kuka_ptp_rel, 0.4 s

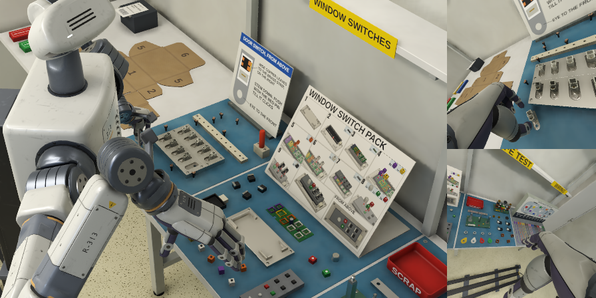R joints 16 88 39 124 98 -105 34, 349 -394 546, 0 0 -100, 100 0 0, 96, tips 15 -12 123, 21 106 124, 4 106 125, -13 107 122, -28 104 102. L joints -53 -1 47 122 8 -50 46, 90 548 42, 2 6 -100, -30 -95 -6, 18, tips 15 -24 125, 15 -70 126, 6 -44 74, -10 -40 66, -21 -39 60. Torso joints 829. Base. Camera 423 -1174 1392, -4 78 -63, 100 5 0

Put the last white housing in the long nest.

R: PTP_REL {A1 0.06, A2 -0.11, A3 0.08, A4 0.04, A5 0.00, A6 -0.14, A7 0.00}
L: PTP_REL {A1 1.96, A2 -0.55, A3 -1.11, A4 -2.42, A5 -2.04, A6 1.47, A7 -0.12}
L: GRIP(18.2)
